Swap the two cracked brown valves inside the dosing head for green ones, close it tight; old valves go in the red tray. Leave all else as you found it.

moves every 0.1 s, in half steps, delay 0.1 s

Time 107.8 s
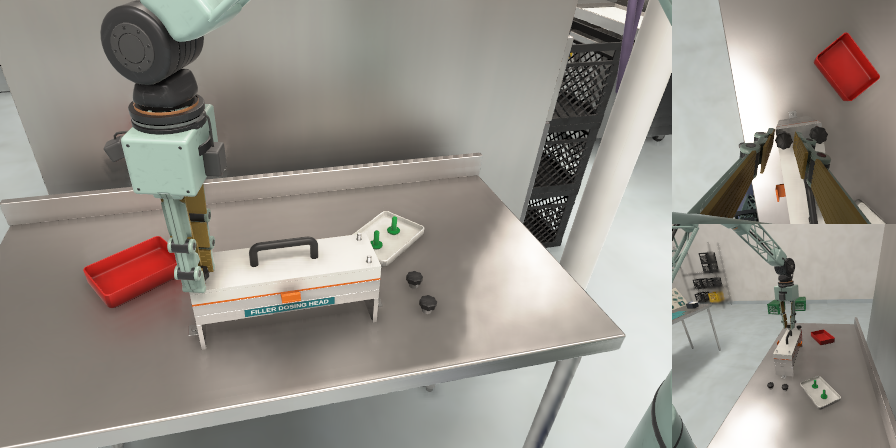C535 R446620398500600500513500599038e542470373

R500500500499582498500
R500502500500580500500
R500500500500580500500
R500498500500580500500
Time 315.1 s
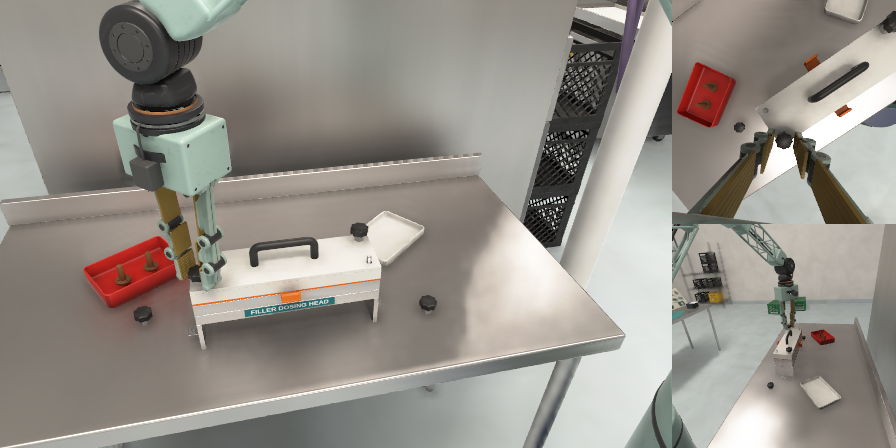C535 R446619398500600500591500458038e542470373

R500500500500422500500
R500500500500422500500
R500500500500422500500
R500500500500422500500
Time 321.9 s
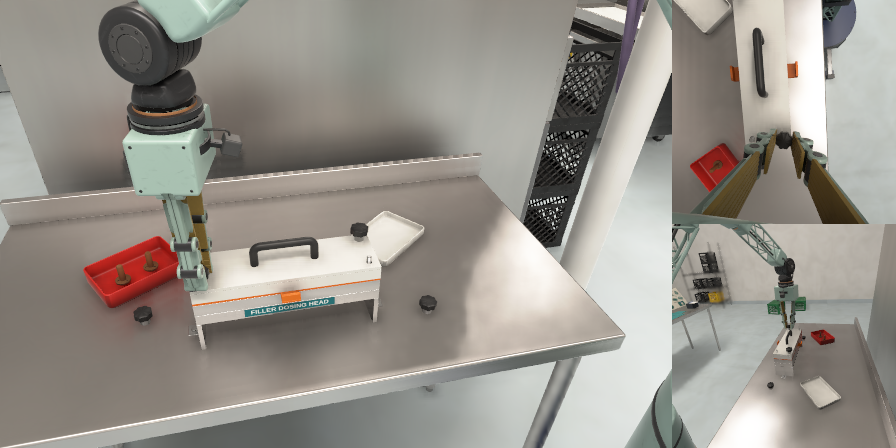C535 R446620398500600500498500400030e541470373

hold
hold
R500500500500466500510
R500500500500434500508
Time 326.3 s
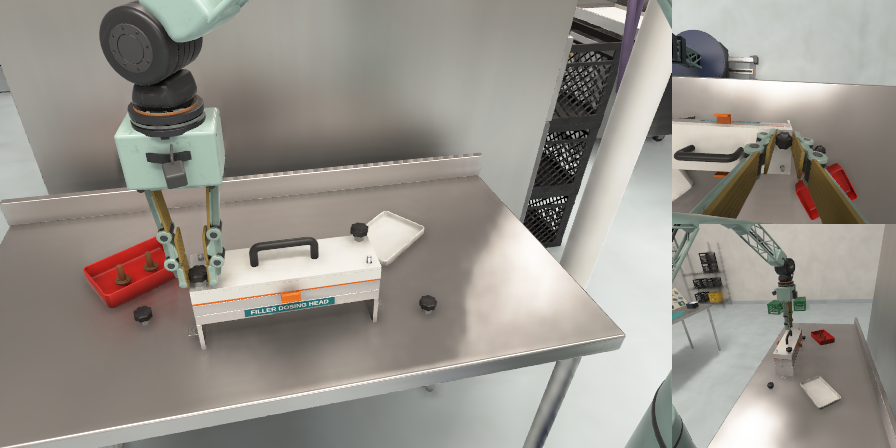C535 R446620398500600500400500494030e542470373

R500500500500580500500
R500500500500580500500
R500500500500580500500
R500500500500582500500
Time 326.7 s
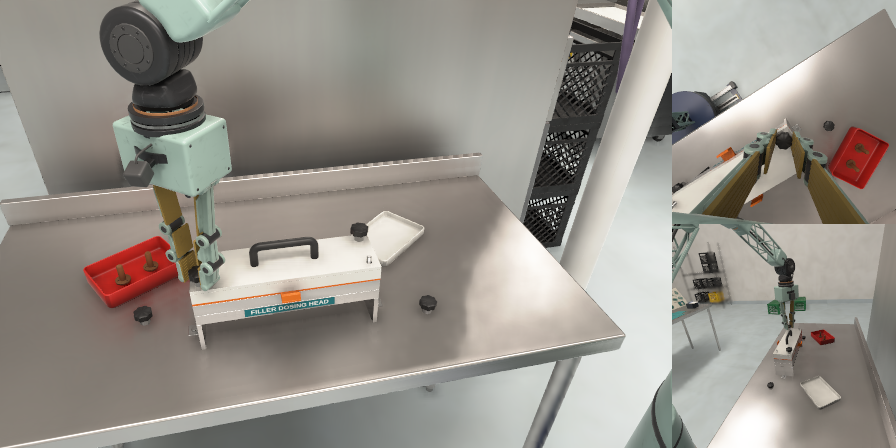C535 R446620398500600500415500552030e542470373

R500500500500582500500
R500500500500580500500
R500500500500580500500
R500500500500582500500
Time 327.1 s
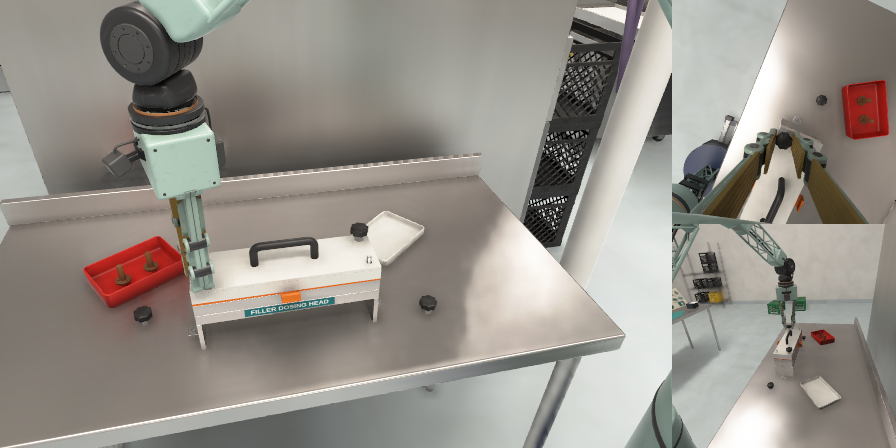C535 R446620398500600500459500591030e542470373

R500500500500582500500
R500500500500580500500
R500500500500580500500
R500500500500580500500
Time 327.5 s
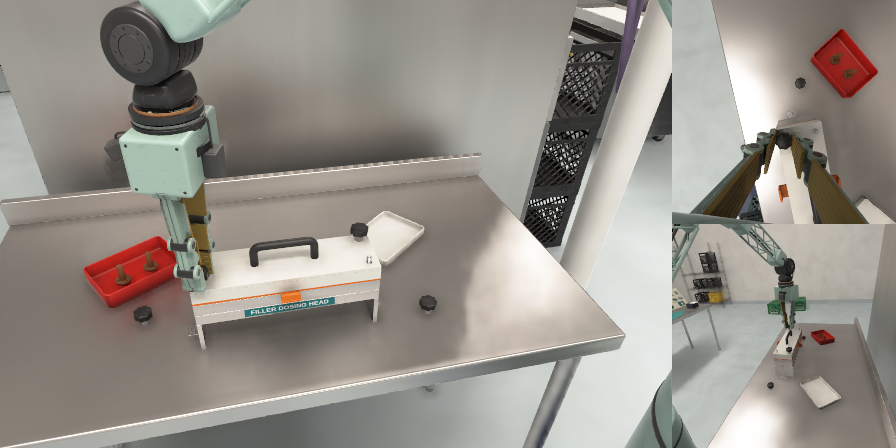C535 R446620398500600500518500598030e542470373

R500500500500582500500
R500500500500582500500
R500500500500580500500
R500500500500580500500
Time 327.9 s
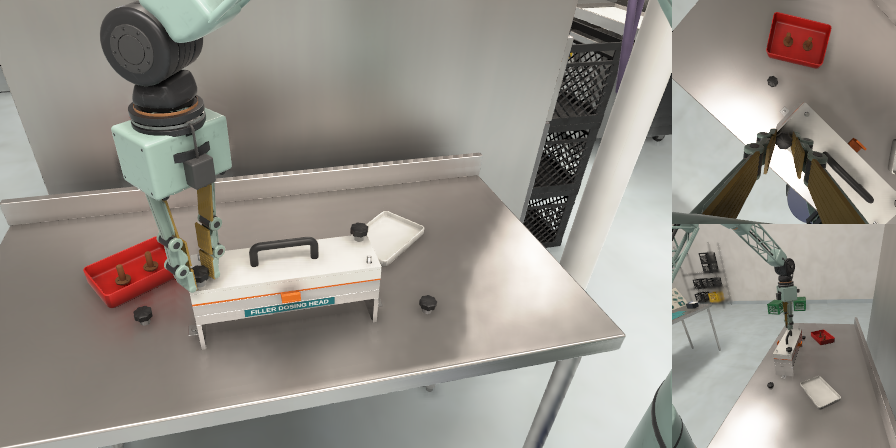C535 R446620398500600500571500570030e542470373

R500500500500580500500
R500500500500580500500
R500500500500582500500
R500500500500582500500
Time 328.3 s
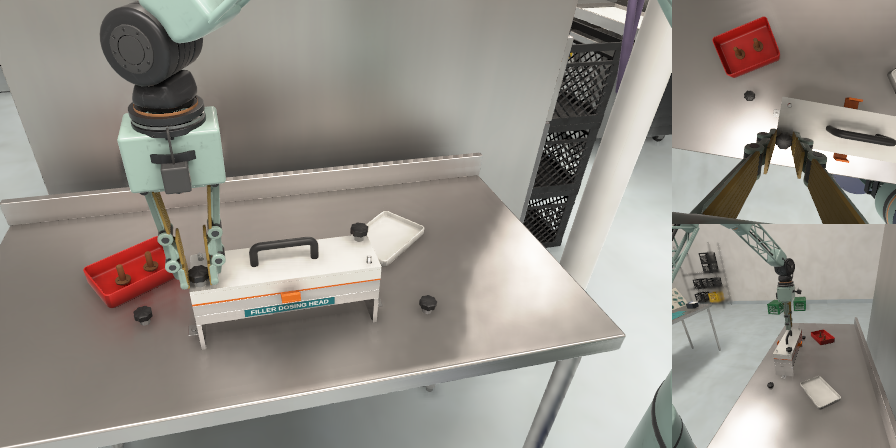C535 R446620398500600500598500518030e542470373

R500500500500580500500
R500500500500580500500
R500500500500582500500
R500500500500582500500
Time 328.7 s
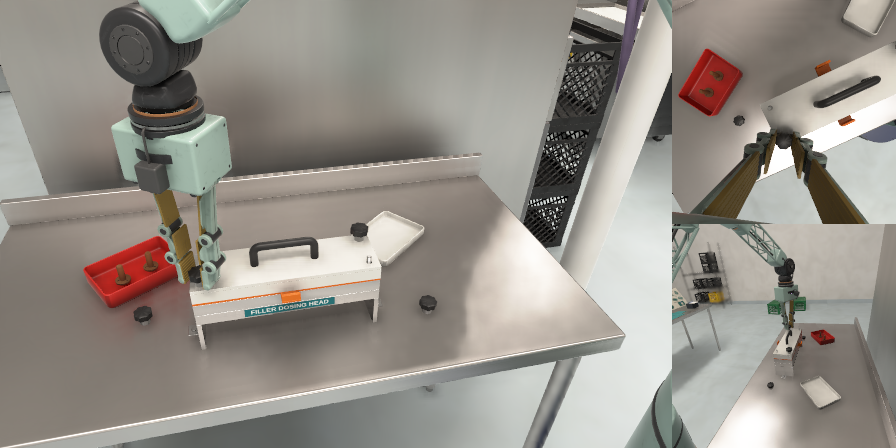C535 R446620398500600500591500459030e541470373

R500500500500580500500
R500500500500580500500
R500500500500582500500
R500500500500582500500
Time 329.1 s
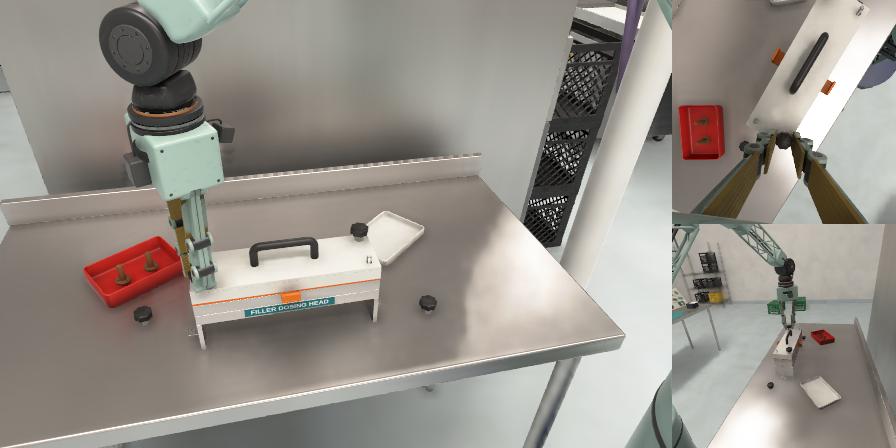C535 R446620398500600500552500414030e541471373

R500500500500580500500
R500500500500576500500
R500500500500548500500
hold
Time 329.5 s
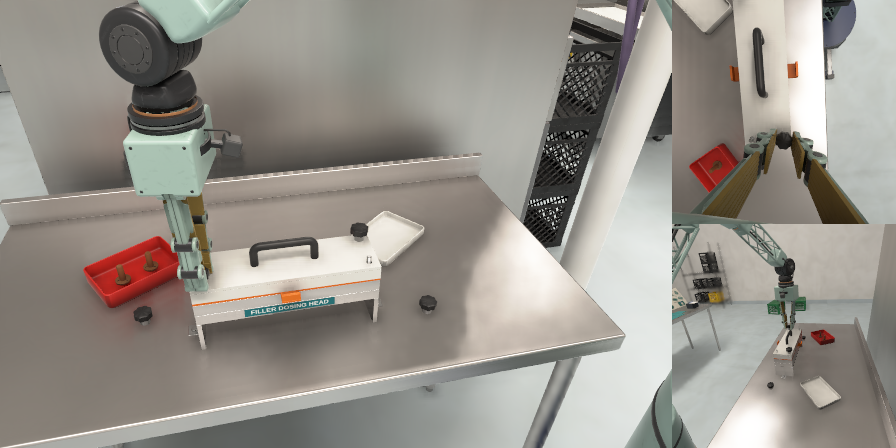C535 R446620398500600500498500400030e541471373

hold
R500500500500500500500
hold
R498500501500494500510
R498500501500466500508
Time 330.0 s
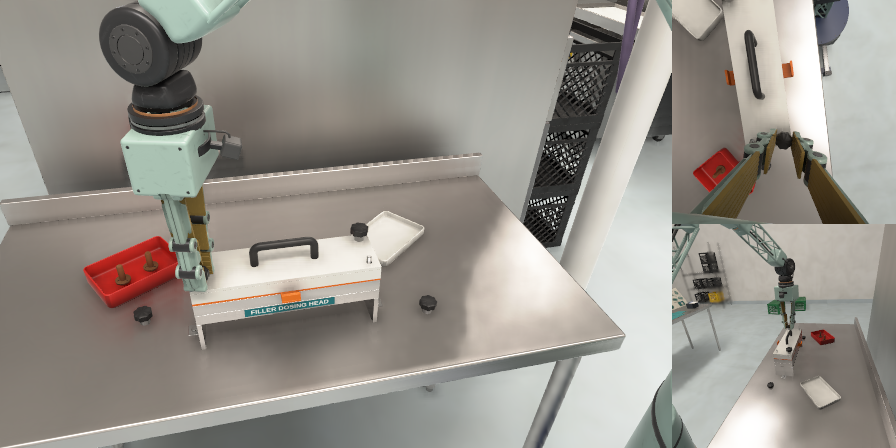C535 R446620398500600500496500400030e541471373

R500500500500436500500
R502500499500420500500
R500500500500416500500
R500500500500416500500
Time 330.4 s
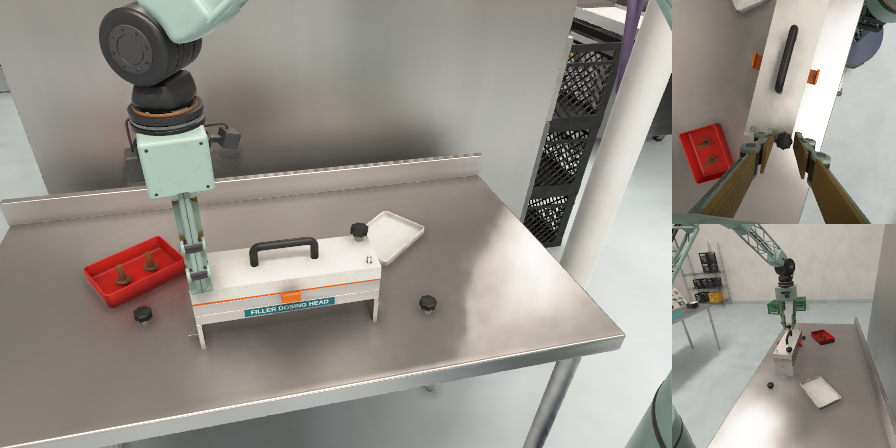C535 R446620398500600500541500409038e541471373

R500500500500418500500
R500500500500418500500
R500500500500418500500
R500500500500418500500
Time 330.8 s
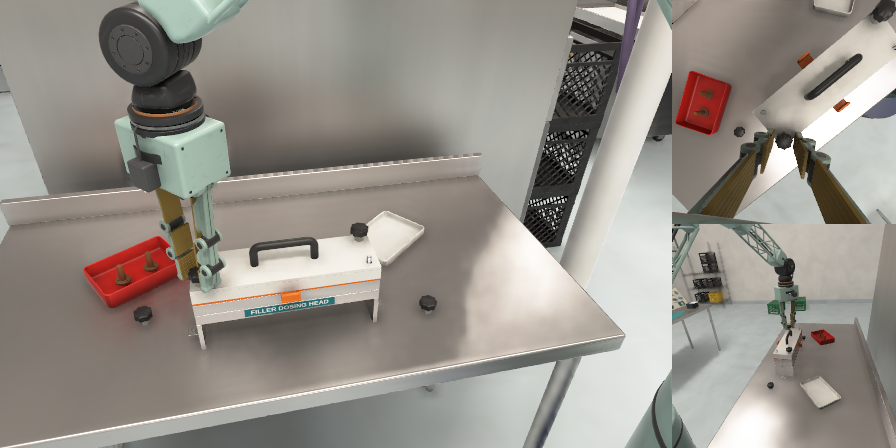C535 R446620398500600500587500450038e541471373

R500500500500418500500
R500500500500418500500
R500500500500418500500
R500500500500418500500
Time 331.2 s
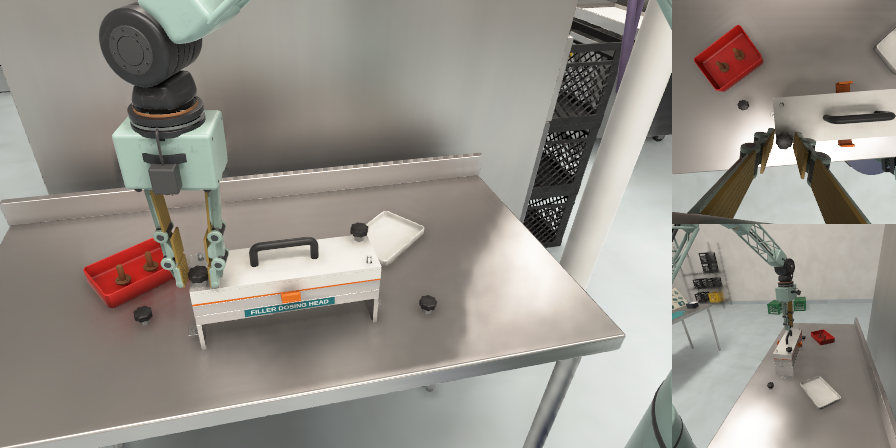C535 R446620398500600500600500509038e541470373

R500500500500418500500
R500500500500418500500
R500500500500418500500
R500500500500418500500
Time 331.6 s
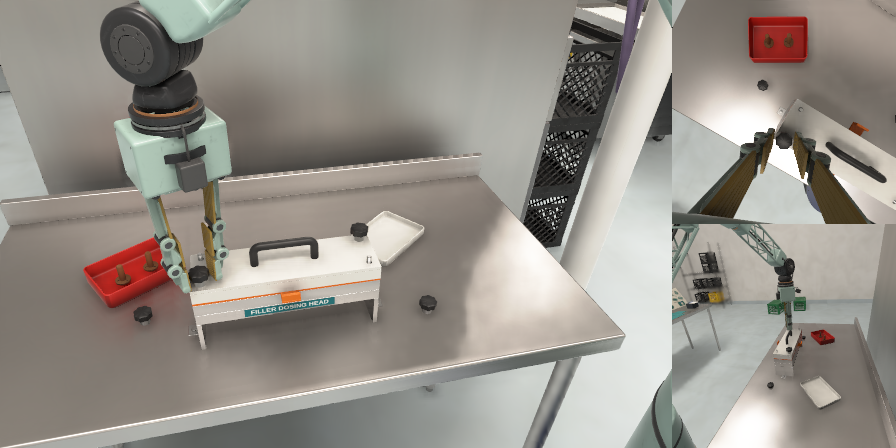C535 R446620398500600500576500565038e542470373

R500500500500416500500
R500500500500416500500
R500500500500418500500
R500500500500418500500
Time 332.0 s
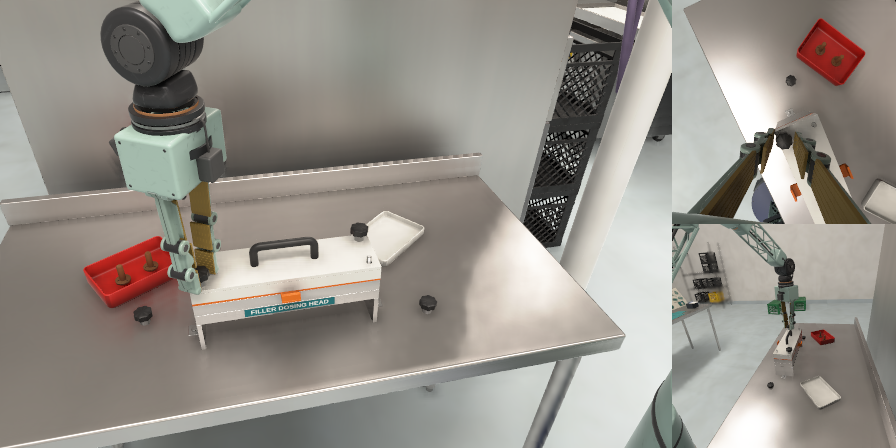C535 R446620398500600500524500597038e542470373

R500500500500418500500
R500500500500418500500
R500500500502418499500
R500500500502418499500
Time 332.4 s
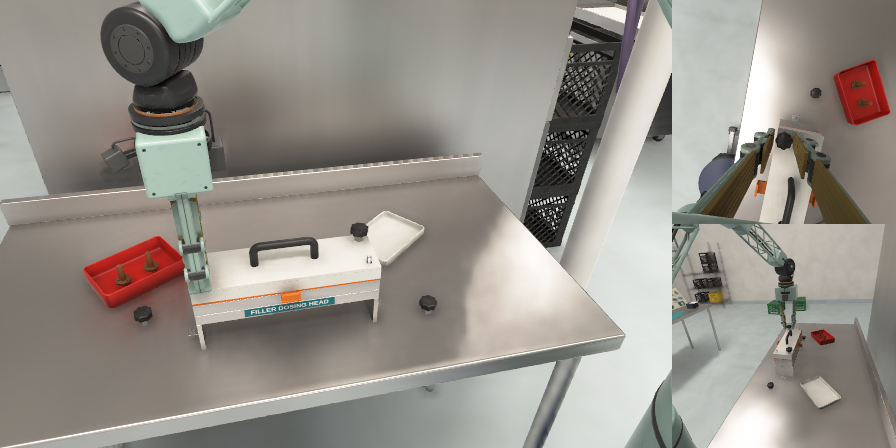C535 R446620398500600500464500593038e542470373

R500500500500418500500
R500500500500418500500
R500500500500418500500
R500500500500418500500
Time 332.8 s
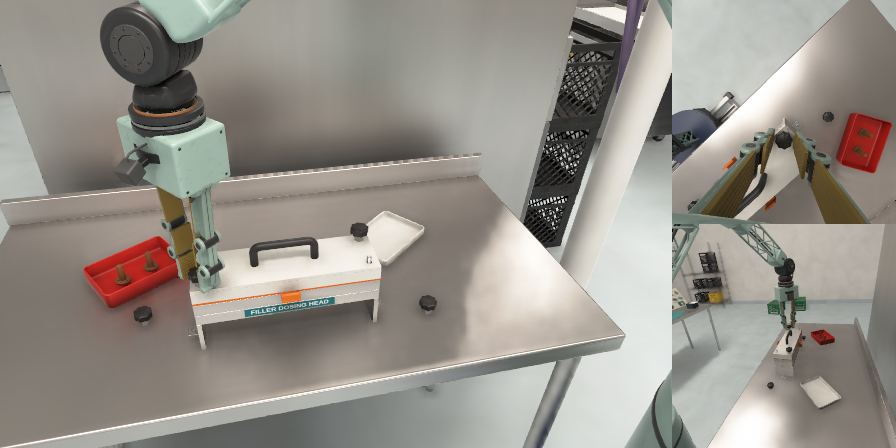C535 R446620398500600500417500556038e542470373

R501500502500418500500
R500500500500418500500
R499500498500416500500
R500500500500418500500
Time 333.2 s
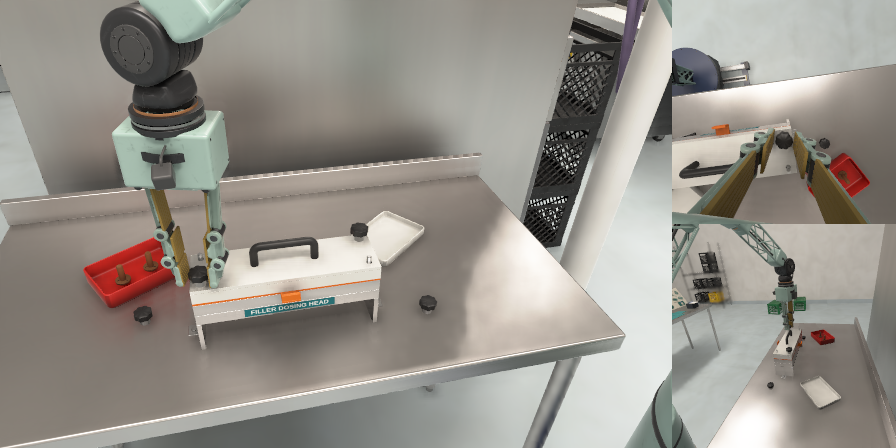C535 R446620398500600500400500497038e542470373

R500500500500418500500
R500500500500418500500
R500500500500428500462
R500500500500484500500
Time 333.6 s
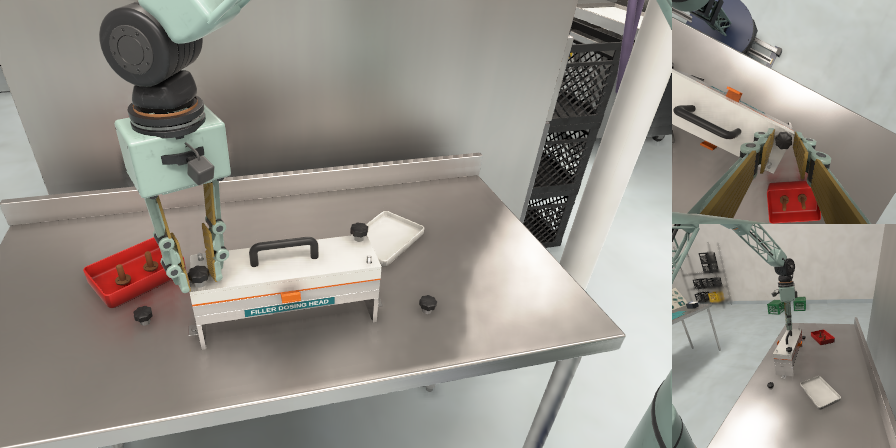C535 R446620398500600500419500441038e541470373

R500500500500546500500
R500500500500578500500
R500500500500582500500
R500500500500582500500
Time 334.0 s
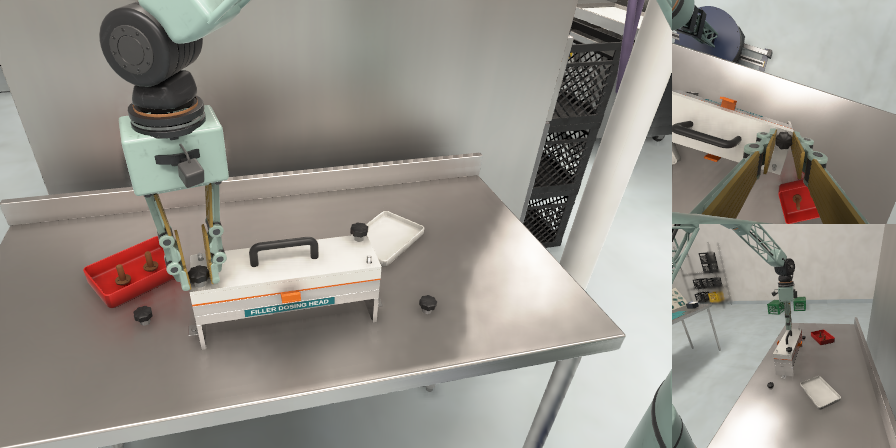C535 R446620398500600500405500469030e541470373

R500500500500582500500
R500500500500582500500
R500500500500582500500
R500500500500580500500
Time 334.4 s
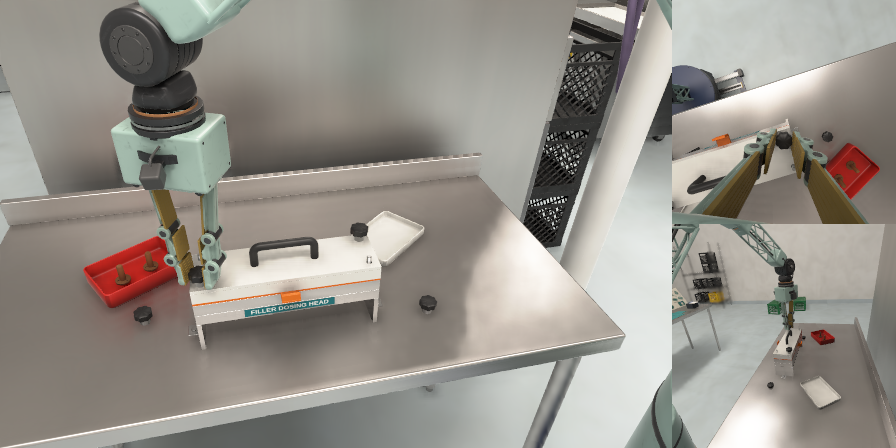C535 R446620398500600500404500529030e541470373

R500500500500580500500
R500500500500582500500
R500500500500582500500
R500500500500580500500
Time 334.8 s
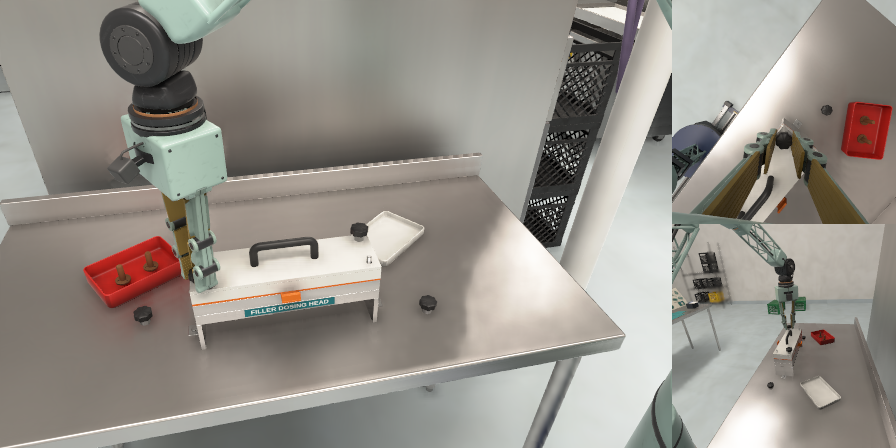C535 R446620398500600500438500578030e541471373

R500500500500582500500
R500500500500582500500
R500500500500582500500
R500500500500580500500
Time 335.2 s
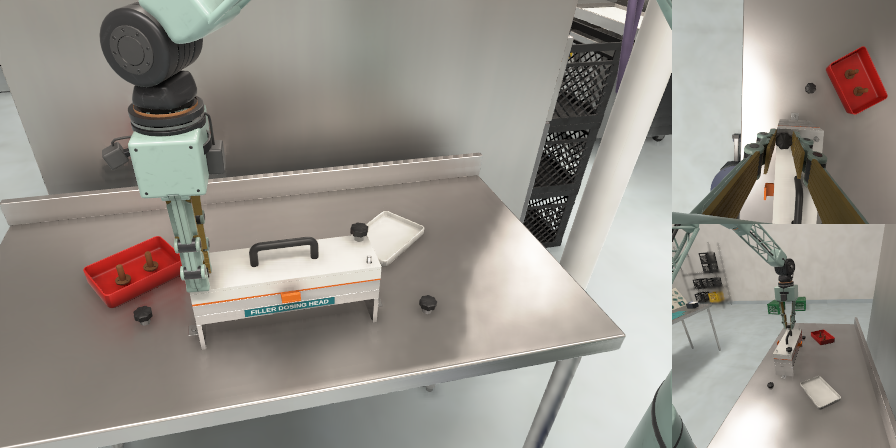C535 R446620398500600500494500600030e541471373

R500500500500580500500
R500500500500580500500
R500500500500582500500
R500500500500582500500
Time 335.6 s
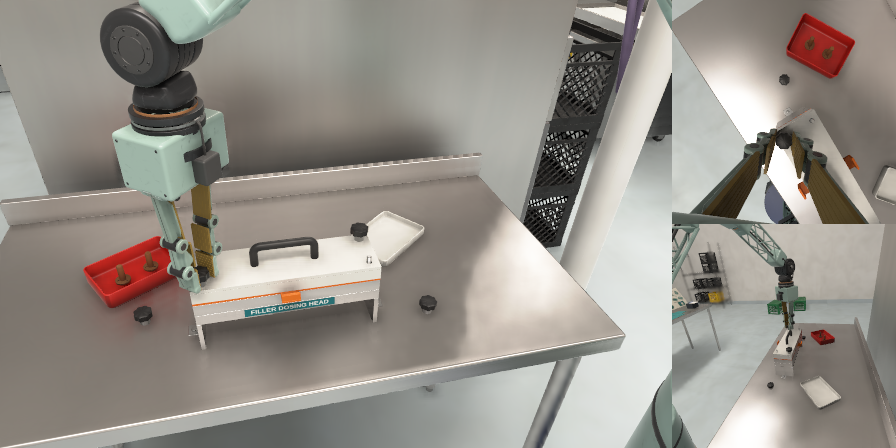C535 R446620398500600500551500586030e541471373

R500500500500582500500
R500500500500580500500
R500500500500580500500
R500500500500582500500
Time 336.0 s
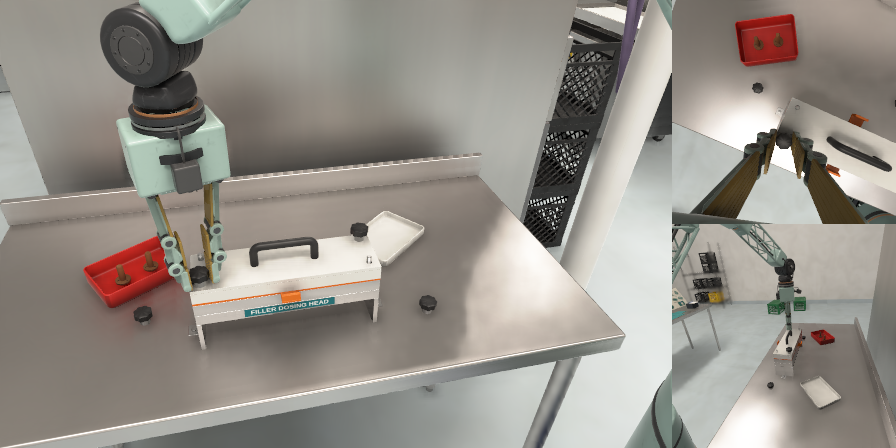C535 R446620398500600500591500542030e541471373

R500500500500582500500
R500500500500582500500
R500500500500580500500
R500500500500580500500
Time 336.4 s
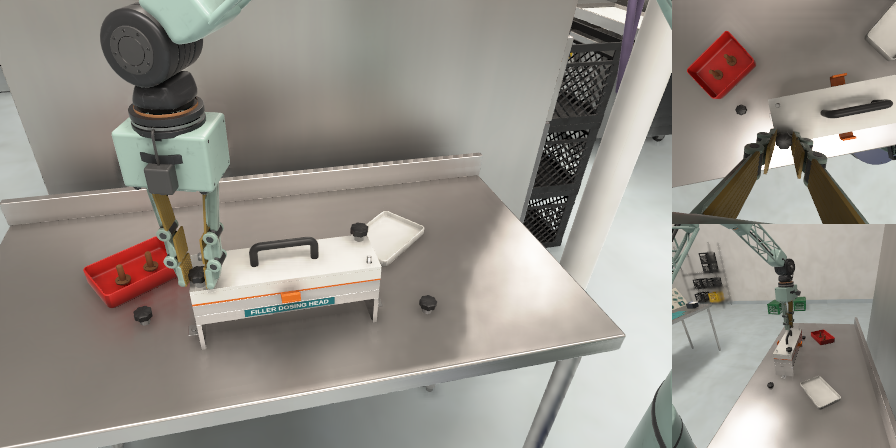C535 R446620398500600500598500482030e541471373

R500500500500582500500
R500500500500582500500
R500500500500576500500
R500500500500546500500
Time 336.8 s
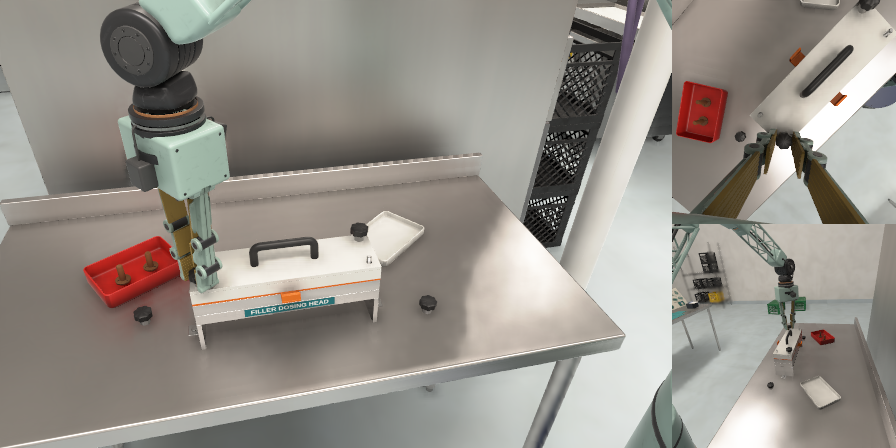C535 R446620398500600500571500429030e541471373

R500500500500516500500
hold
hold
R500500500500526500500
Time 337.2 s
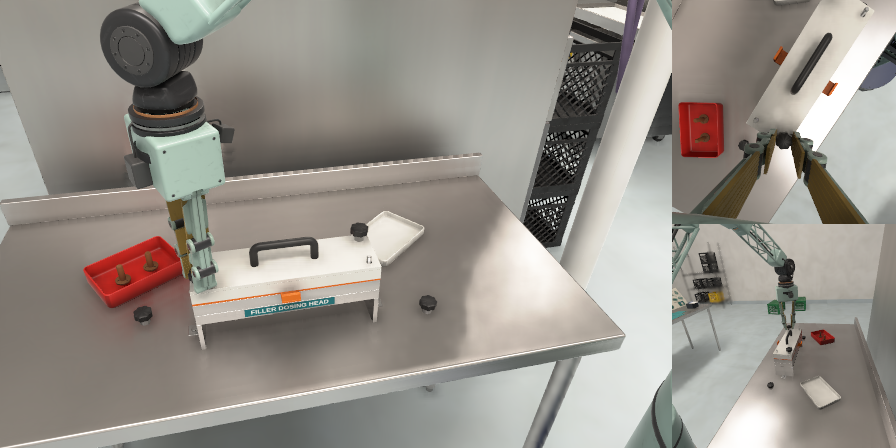C535 R446620398500600500560500420030e541471373

R500500500500552500500
R500500500500562500500
R500500500500562500500
R500500500500562500500
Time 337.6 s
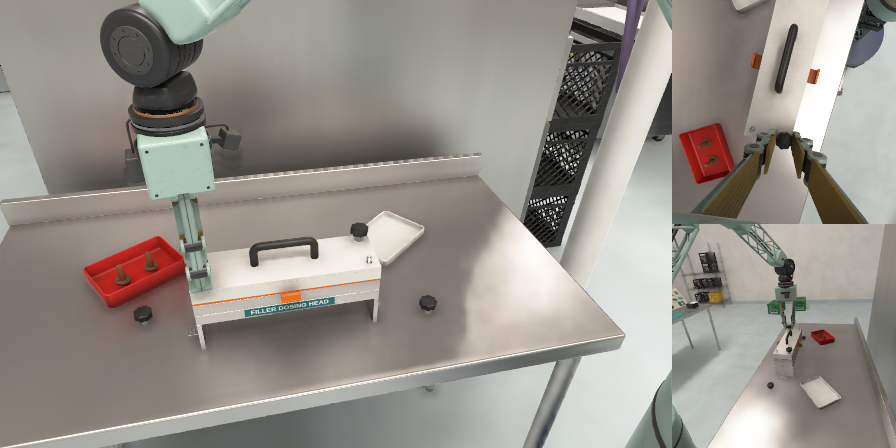C535 R446620398500600500528500404030e541471373

R500500500500558500500
R500500500500536500500
R500500500500514500500
hold
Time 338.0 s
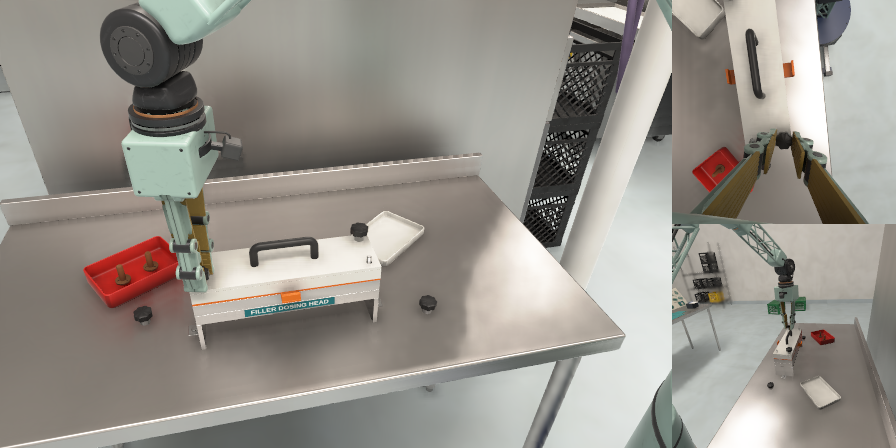C535 R446620398500600500496500400030e541471373

hold
R500500500500470500510
R500500500500438500508
R500498500500424500500
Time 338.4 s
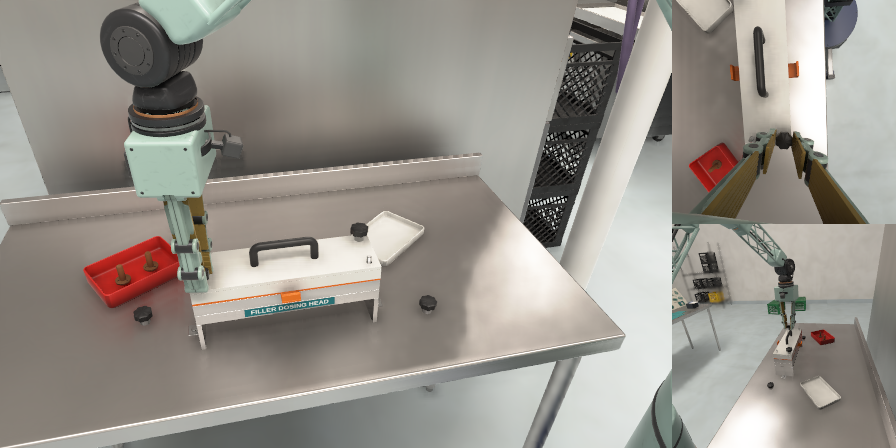C535 R446620398500600500510500401038e541471373

R500498500500424500500
R500500500500424500500
R500502500500424500500
R500500500500424500500
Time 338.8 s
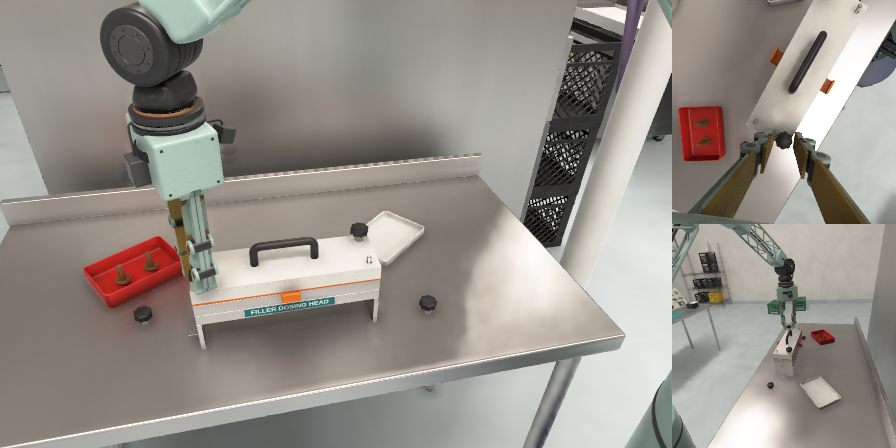C535 R446620398500600500562500422038e541470373

R500500500500424500500
R500500500500424500500
R500500500500424500500
R500500500500424500500
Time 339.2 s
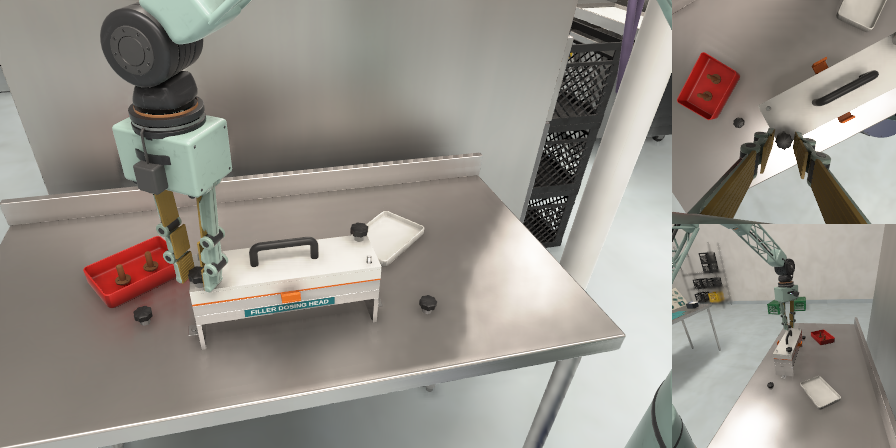C535 R446620398500600500595500468038e541470373

R500500500500424500500
R500500500500424500500
R500500500500424500500
R500500500500426500500
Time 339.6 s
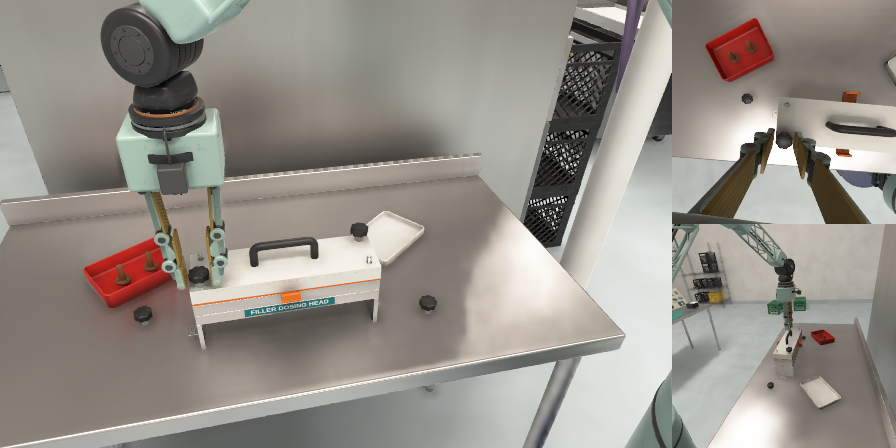C535 R446620398500600500597500524038e542470373

R500500500500436500462
R500500500500484500500
R500500500500538500500
R500500500500566500500
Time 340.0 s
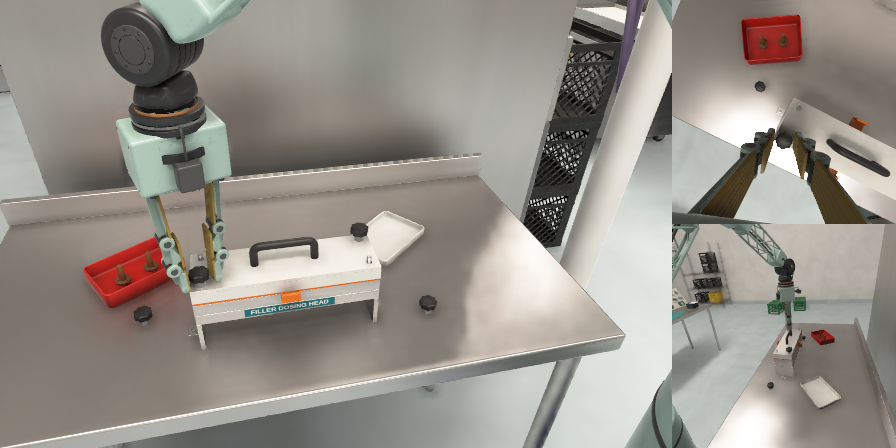C535 R446620398500600500587500549033e542470373

R500500500500572500500
R500500500500572500500
R500500500500572500500
R500500500500572500500
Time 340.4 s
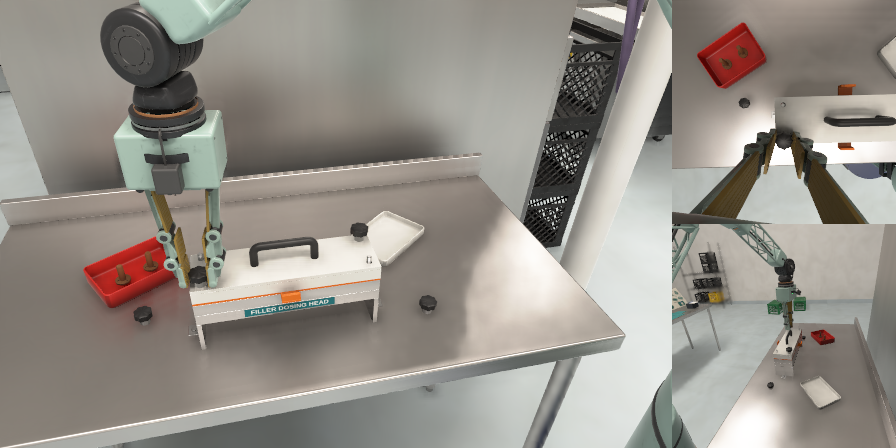C535 R446620398500600500600500500030e541470373

R500500500500576500500
R500500500500576500500
R500500500500574500500
R500500500500574500500
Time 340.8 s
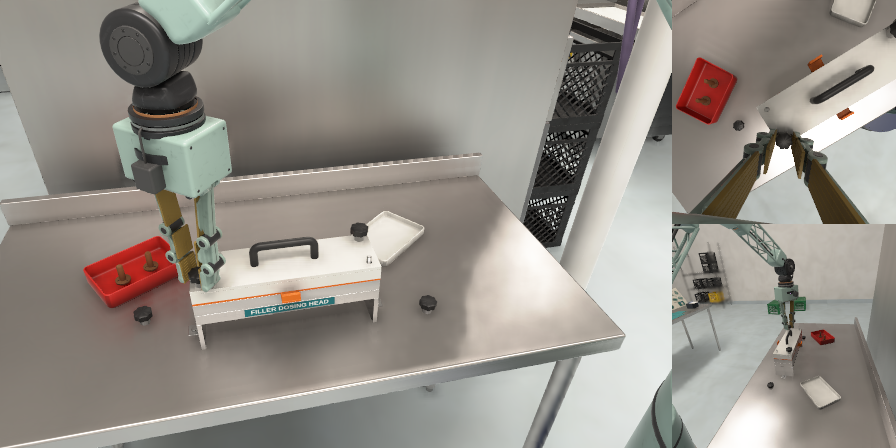C535 R446620398500600500586500450030e541471373

R500500500500568500500
R500500500500546500500
hold
hold
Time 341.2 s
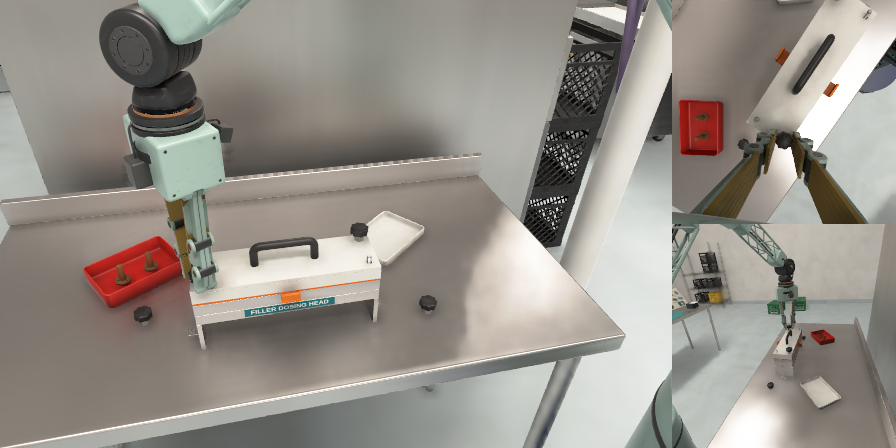C535 R446620398500600500562500421030e541471373

hold
R500500500500504500515
hold
hold
hold
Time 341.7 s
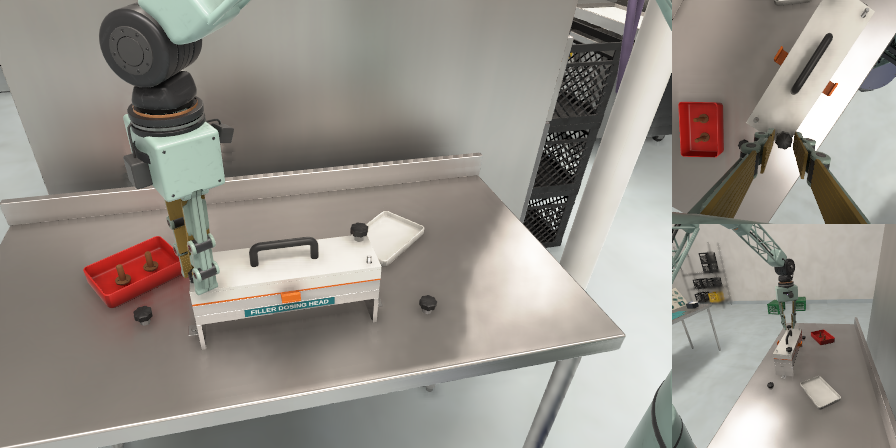C535 R446620398500600500561500421044e541471373

hold
hold
R500490500500498500500
R500472500
R498458501500484500500
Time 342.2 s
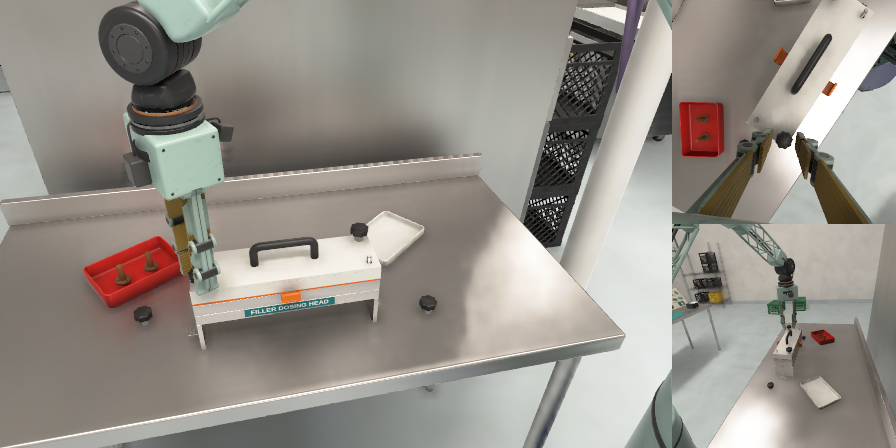C535 R446619398500600500561500421045e542470373

R494458502500462500500
R477468508500444500500
R459480516500434500500
R436500523499428498500
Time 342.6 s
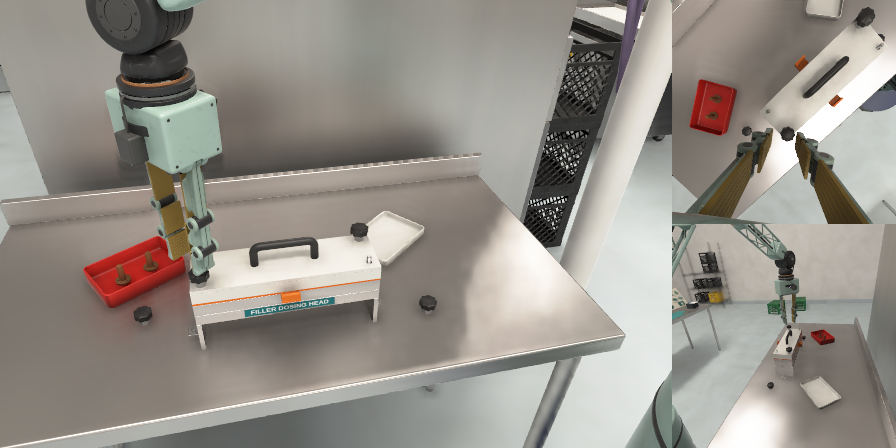C535 R443611399499600500582501443045e544469372

R421520528499428498500
R413540529500428500500
R418556527501428502500
R428570524501426504500
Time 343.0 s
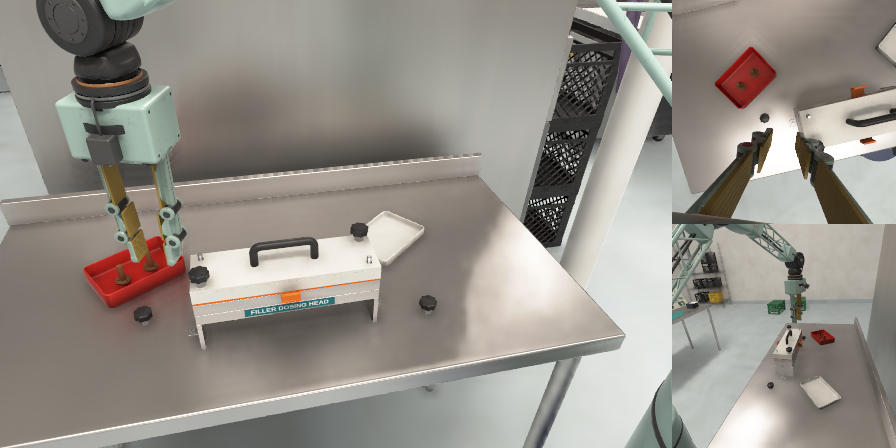C535 R427615405502600500600498493045e531480376

R441582520501428504500
R454588515501430504500
R470588510499432504500
R485576505499448504500
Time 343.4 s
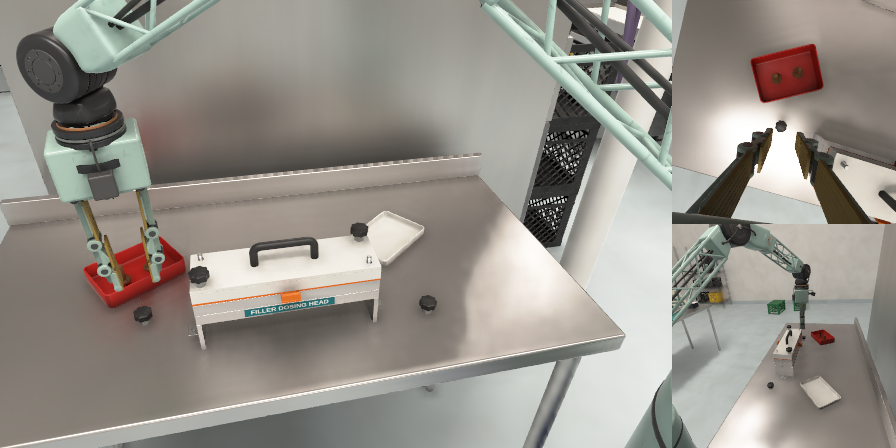C535 R416632409502600500590498544045e518496380

R494556502502472506500
R497534499501490504500
hold
R500502500501500502500
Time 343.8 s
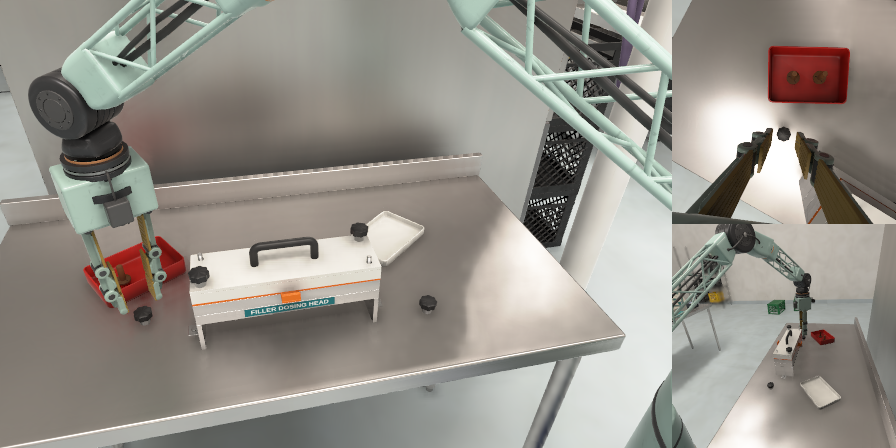C535 R414642409501600500579500561045e514502382

hold
R500500500
hold
hold
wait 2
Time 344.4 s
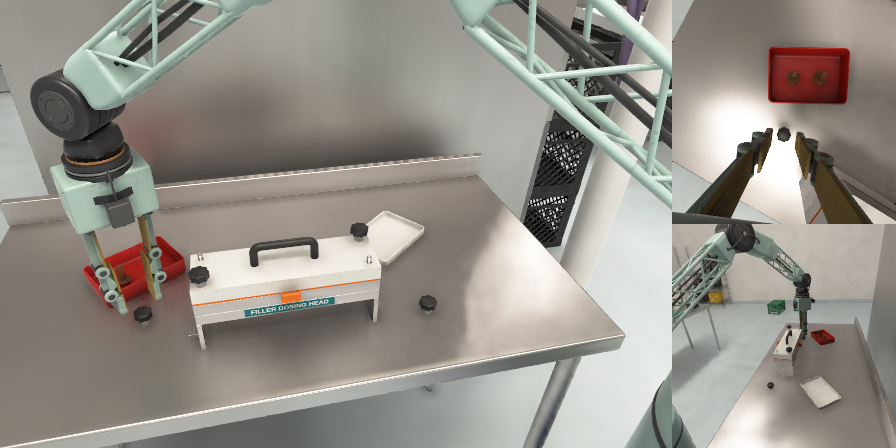C535 R414642409500600500579500561045e514501382

R500514500
R499530498
R499542498
R500540500
R500532500
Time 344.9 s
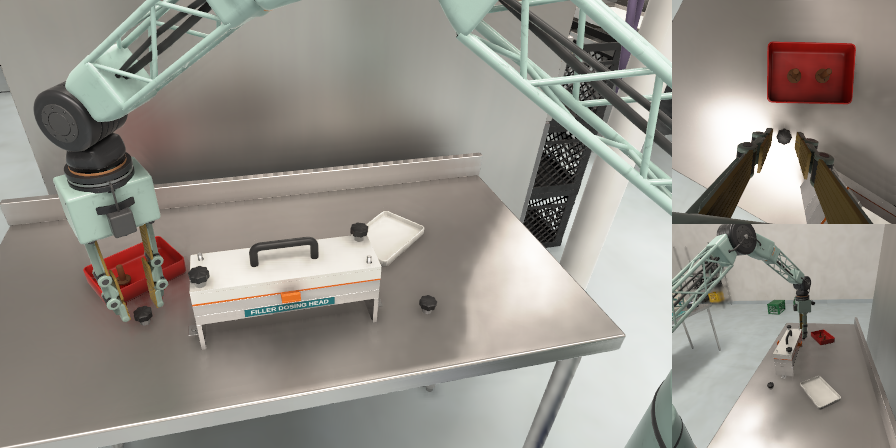C535 R414647409500600500579500561045e512504382

R500524500
R500510500
hold
hold
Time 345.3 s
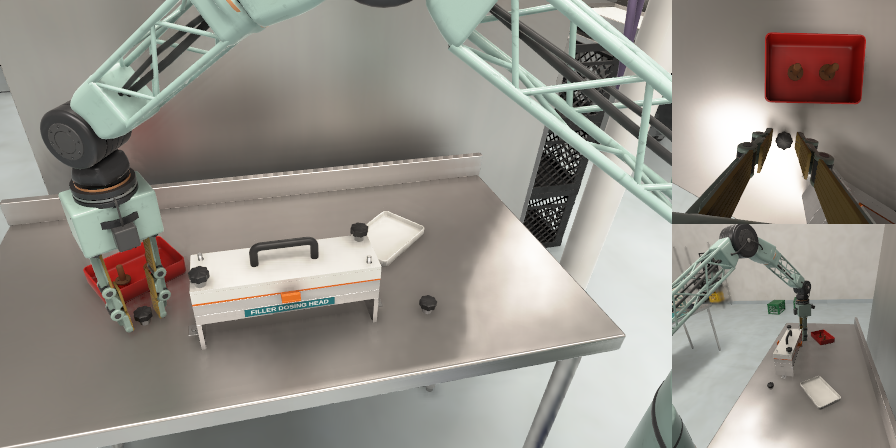C535 R414653409500600500579500561045e511506382

R500500500500500500460
R500500500500500500460
R500500500500500500460
hold
hold
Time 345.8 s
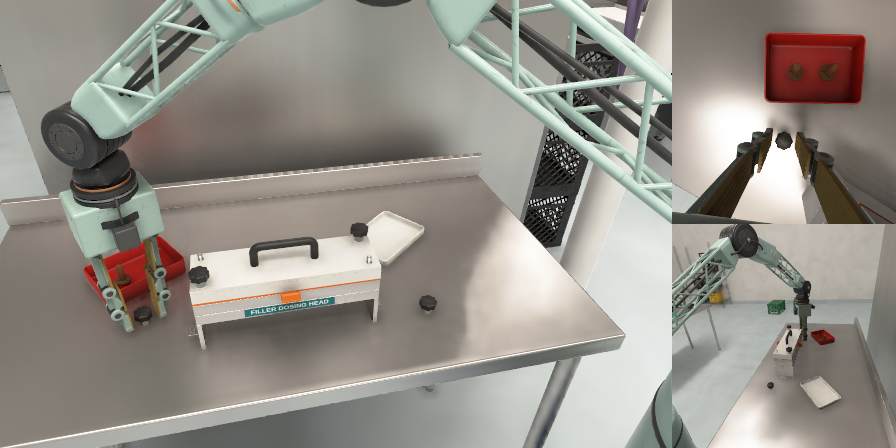C535 R414653409500600500579500561045e511506382

R500500500500500500460
R500500500500500500469
hold
hold
